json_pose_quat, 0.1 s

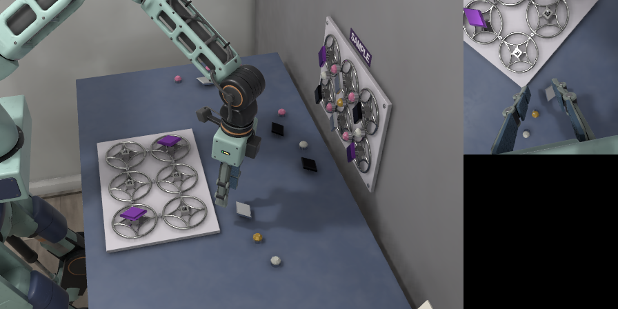R 515 -147 87, -10 6 -99, 56 83 -1, 48. Base. Camera 339 -1037 1010, 15 73 -67, 98 -22 -1
{"arm": {"position": [0.515, -0.147, 0.087], "rotation": [0.059, -0.295, -0.954, -0.015], "gripper": 0.048}, "base": [0.000, 0.000, 0.000]}

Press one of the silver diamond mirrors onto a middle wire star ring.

{"arm": {"position": [0.548, -0.150, 0.065], "rotation": [0.062, -0.299, -0.952, -0.019]}}
